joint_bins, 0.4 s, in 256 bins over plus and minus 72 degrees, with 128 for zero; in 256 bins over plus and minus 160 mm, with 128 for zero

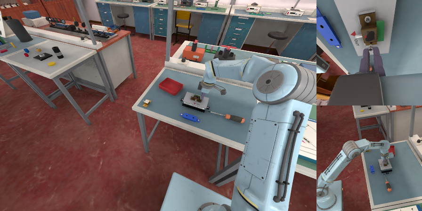R joints -3 41 27 83 -39 70 -79, 606 197 84, 0 1 -100, 100 8 0, 9. Torso joints 413. Camera 12 218 599, 60 28 -75, 42 -91 0

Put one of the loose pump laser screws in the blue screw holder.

128 115 129 150 135 118 143 22 128
